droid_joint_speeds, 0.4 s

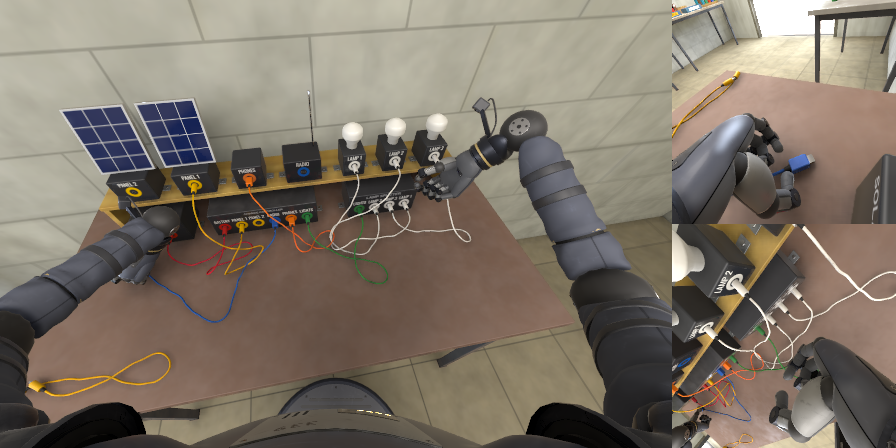R joints 45 37 -26 83 86 -95 97, 565 -181 231, -17 95 -26, 28 -20 -94, 7, tips 18 31 106, 18 63 108, 6 44 74, -10 41 66, -21 39 59. L joints 34 52 -52 77 31 -105 172, 457 540 16, 24 35 -91, 82 -57 0, 16, tips 17 -26 106, 17 -69 108, 6 -44 74, -10 -40 66, -21 -39 60. Torso joints 772. Base. Head 0 53. Camera 124 0 655, 61 0 -80, 0 -100 0

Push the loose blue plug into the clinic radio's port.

[0.00, 0.00, 0.00, 0.00, 0.00, 0.00, 0.00, 0.92, 0.000, 0.000, 0.000, 0.000, 0.000, 0.000, 0.000, 0.000, 0.000, 0.000, 0.000, 0.000, 0.000, 0.000, 0.000, 0.00, -0.09, -0.01, -0.19, -0.05, 0.10, -0.02, 0.84, 0.000, 0.000, 0.000, 0.000, 0.000, 0.000, 0.000, 0.000, 0.000, 0.000, 0.000, 0.000, 0.000, 0.000, 0.000, 0.000, 0.000, 0.000, 0.000, 0.00, 0.00]
